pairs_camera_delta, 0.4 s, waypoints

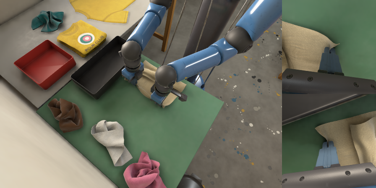R -36 -61 813, 0 46 89, 70 -64 33, 2. L 85 40 761, 0 46 89, -60 71 -37, 2. Base. Camera 1503, 1 -47 -88

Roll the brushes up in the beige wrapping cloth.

R: position x=-15 y=+15 z=-14 rotation rx=+0.0 ry=+0.3 rz=-0.1 grip=+2 | L: position x=-15 y=+15 z=-14 rotation rx=-0.4 ry=-0.3 rz=+0.6 grip=+3 | base forward=-1 left=+0 turn_left=+0.0
